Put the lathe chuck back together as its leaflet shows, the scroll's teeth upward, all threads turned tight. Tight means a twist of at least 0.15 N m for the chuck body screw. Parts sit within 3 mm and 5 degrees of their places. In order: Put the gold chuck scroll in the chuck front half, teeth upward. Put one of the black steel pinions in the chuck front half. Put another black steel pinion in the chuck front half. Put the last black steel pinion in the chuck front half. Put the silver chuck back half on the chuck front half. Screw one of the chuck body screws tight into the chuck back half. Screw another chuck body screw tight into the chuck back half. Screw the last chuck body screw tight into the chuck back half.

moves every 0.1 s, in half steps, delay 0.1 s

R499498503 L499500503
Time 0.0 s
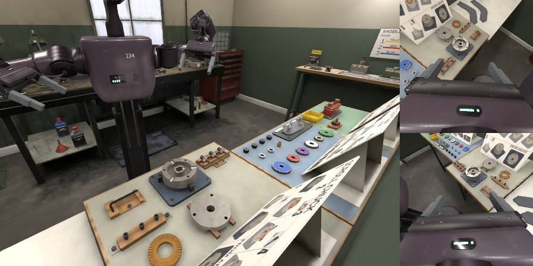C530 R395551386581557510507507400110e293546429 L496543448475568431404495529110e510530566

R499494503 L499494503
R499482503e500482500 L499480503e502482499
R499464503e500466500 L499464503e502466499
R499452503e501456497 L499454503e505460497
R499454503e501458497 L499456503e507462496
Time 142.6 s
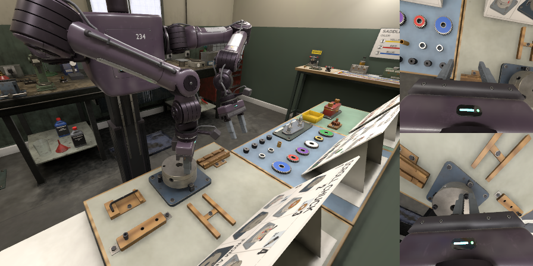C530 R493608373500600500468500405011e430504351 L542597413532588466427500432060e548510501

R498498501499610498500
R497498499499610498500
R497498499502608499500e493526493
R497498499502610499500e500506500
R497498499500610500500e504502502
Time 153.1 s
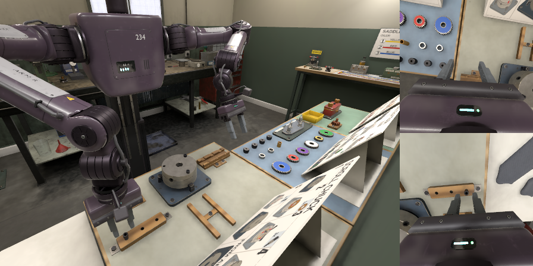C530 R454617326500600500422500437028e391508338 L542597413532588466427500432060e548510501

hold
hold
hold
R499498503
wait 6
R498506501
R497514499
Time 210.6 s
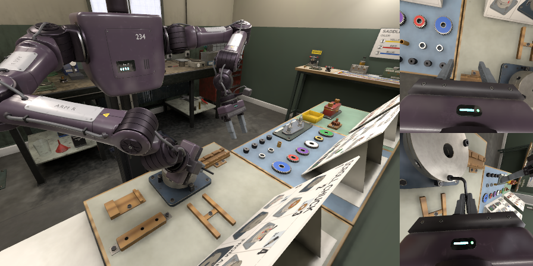C530 R503600369547563562538422549005e397538341 L542597413532588466427500432060e548509501

R490500492519500482500
R491502494512504489500
R493504493502508496500
R491504494497512499500
R492502496497514499500
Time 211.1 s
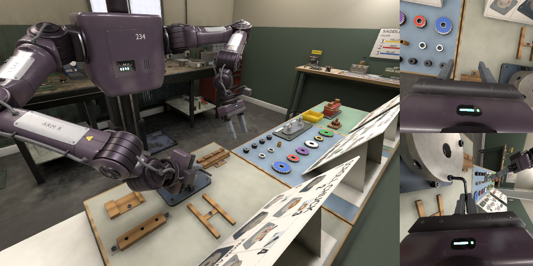C530 R502601367556550566532413538006e391543342 L542597413532588466427500432060e548509501

R494498494500512500500
R495498496500512500500
R495498496
R496498498
hold
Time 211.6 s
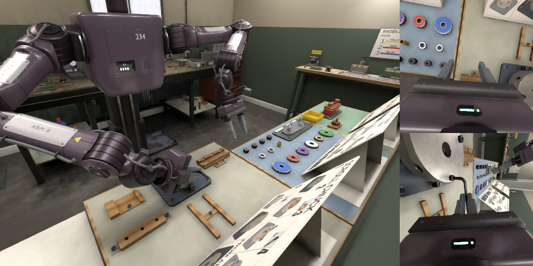C530 R501601366562550560535413535005e386545343 L542597413532588466427500432060e548509501

hold
R494498494500510500500e486498500
R490498492500520500500
R490498492500520500500
R490498492501516502500
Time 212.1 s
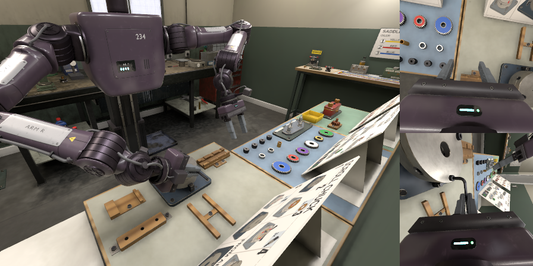C530 R501601365568550554539413531005e380546344 L542597413532588466427500432060e548509501

R491498494501510502500
R495498496500502500500
R497498499500492500500
R501498502500486500500
R501498502498488501500
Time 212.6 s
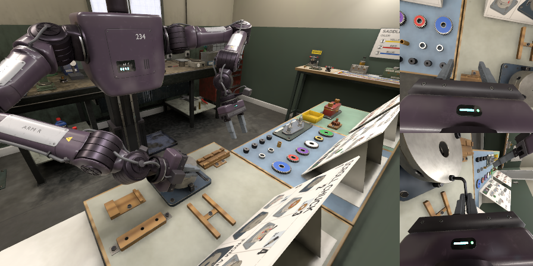C530 R501601365567550555539413531005e381545343 L542597413532588466427500432060e548509501

hold
hold
R496490501
R492482503498496501500
R483474514492488506500
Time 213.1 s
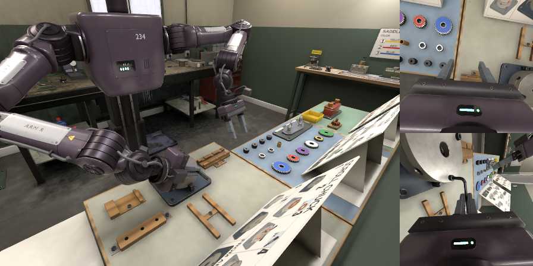C530 R500599365565551556538414533005e382544343 L542597413532588466427500432060e548509501

R470470527486480512500
R455476540479472516500
R443484548476466518500
R442496546477466520500e527458487
R447504540481470518500
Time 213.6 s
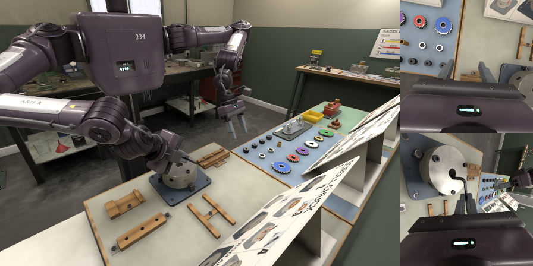C530 R488594375541570559538428558005e385534339 L542597413532588466427500432060e548510501

R463506527484478513500
R478504517491486508500
hold
R495498503
hold
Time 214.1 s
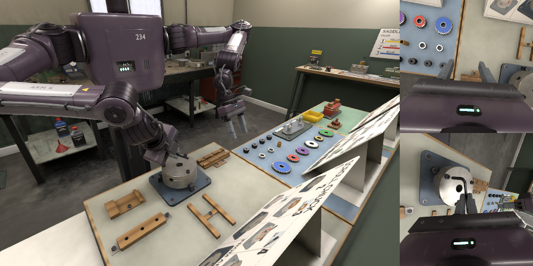C530 R483596379529577557536436568005e388531339 L542597413532588466427500432060e548510501

hold
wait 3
R498506501496500501500
R497512499491500501500
R496514501494500502500
R497514502
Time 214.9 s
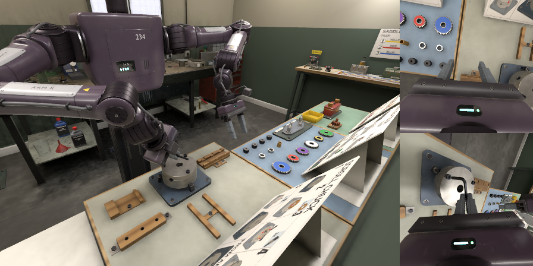C530 R483597379529579554536438570005e389531339 L542597413532588466427500432060e548510501

R498514501
R498510501
R497508502
R497506502
R499504503503500498500
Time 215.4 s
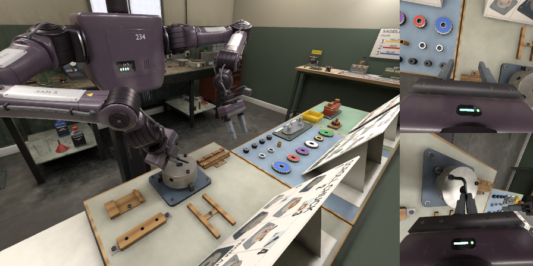C530 R483601379529579554536439570005e389533339 L542597413532588466427500432060e548510501

R501502504508500494500
R498500501516500492500
R496496498523500487500
R494496494527500482500
R493498493527500482500
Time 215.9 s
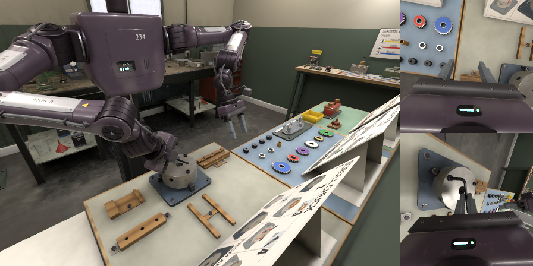C530 R483601379534568565531426560005e384537340 L542597413532588466427500432060e548510501

R493500493526500485500
R493500493523500487500
R493502493512504492500
R493504493502510499500
R494504494497512499500
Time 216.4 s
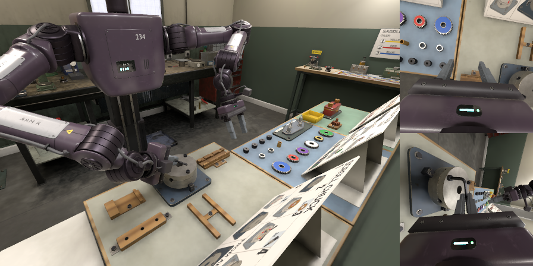C530 R482600377543549576524413543006e380541342 L542597413532588466427500432060e548510501

R492504496497512499500
R494498494500512500500
R495498496500512500500
R496498498500508500500
hold
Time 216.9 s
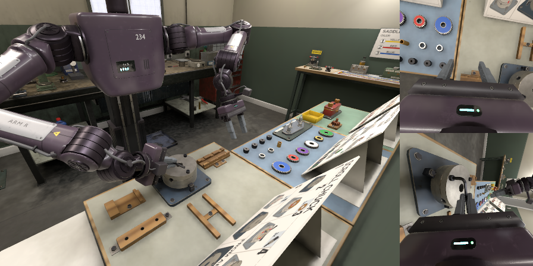C530 R481601376551550570529413541005e373542343 L542597413532588466427500432060e548510501

hold
R495498496500510500500e487494502
R493498493500518500500
R490498492500520500500
R491500494500516500500
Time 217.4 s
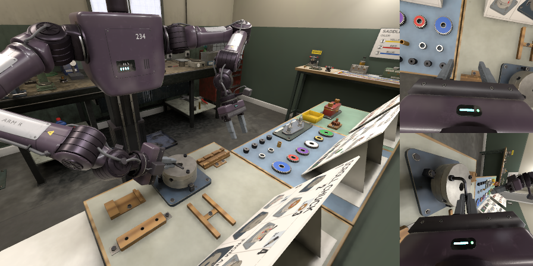C530 R481601375558550565532413538005e367541345 L542597413532588466427500432060e548509501

hold
R496500498
R498500501499494503500
R501500504498486501500
R501498504500488500500
